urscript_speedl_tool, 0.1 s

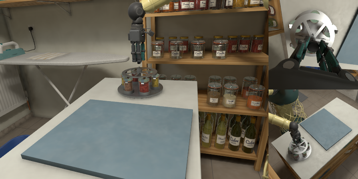R 11 225 1019, 0 100 0, -44 -1 -90, 33. Base. Camera 410, -2 37 93, 100 6 0

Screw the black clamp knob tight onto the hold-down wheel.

speedl(in_tool([0.000, 0.000, 0.000, 0.00, 0.00, 0.00]), a=5)
rq_move(199)
set_base([0.000, 0.000, 0.00])
